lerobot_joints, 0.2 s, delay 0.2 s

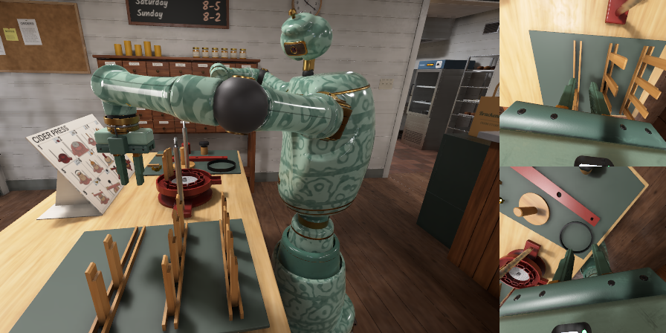R joints 135 64 -114 117 -108 110 -130, 420 -308 230, 0 1 -100, -59 -81 -1, 34. L joints 114 51 -101 82 -117 112 85, 551 343 200, 0 -1 -100, -100 -2 0, 26. Torso joints 300. Base. Camera 271 875 442, 0 -93 -36, -100 -1 2
{"right_j1.pos": 134.8, "right_j2.pos": 64.3, "right_j3.pos": -114.2, "right_j4.pos": 116.7, "right_j5.pos": -108.1, "right_j6.pos": 110.3, "right_j7.pos": -130.0, "right_grip.pos": 31, "left_j1.pos": 114.2, "left_j2.pos": 50.8, "left_j3.pos": -101.2, "left_j4.pos": 82.1, "left_j5.pos": -116.8, "left_j6.pos": 112.1, "left_j7.pos": 85.0, "left_grip.pos": 23, "t1.pos": 300.2, "forward.pos": 0.0, "left.pos": 0.0, "turn_left.pos": 0.0}

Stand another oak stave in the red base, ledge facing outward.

{"right_j1.pos": 134.8, "right_j2.pos": 64.2, "right_j3.pos": -114.2, "right_j4.pos": 116.6, "right_j5.pos": -108.1, "right_j6.pos": 110.4, "right_j7.pos": -130.0, "right_grip.pos": 31, "left_j1.pos": 114.4, "left_j2.pos": 58.2, "left_j3.pos": -104.1, "left_j4.pos": 71.7, "left_j5.pos": -118.5, "left_j6.pos": 112.2, "left_j7.pos": 75.1, "left_grip.pos": 23, "t1.pos": 300.2, "forward.pos": 0.0, "left.pos": 0.1, "turn_left.pos": 0.0}
